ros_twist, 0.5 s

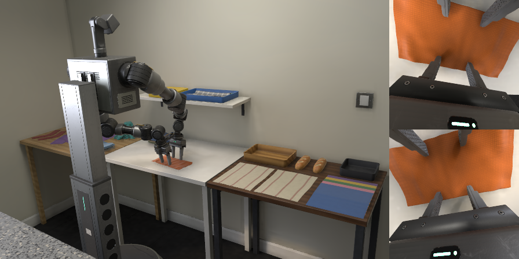R 492 -65 822, -15 1 -99, 6 100 0, 60. L 395 -59 820, 18 -1 -98, -7 -100 0, 60. Base. Camera -1066 -1552 1645, 73 62 -29, 63 -77 -6

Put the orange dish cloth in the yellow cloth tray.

right_twist: {linear: {x: 0.000, y: 0.000, z: -0.011}, angular: {x: 0.00, y: 0.00, z: 0.00}}
right_gripper: {position: 0.060}
left_twist: {linear: {x: 0.003, y: 0.000, z: -0.012}, angular: {x: 0.00, y: 0.00, z: 0.00}}
left_gripper: {position: 0.060}
cmd_vel: {linear: {x: 0.000, y: 0.000}, angular: {z: 0.000}}
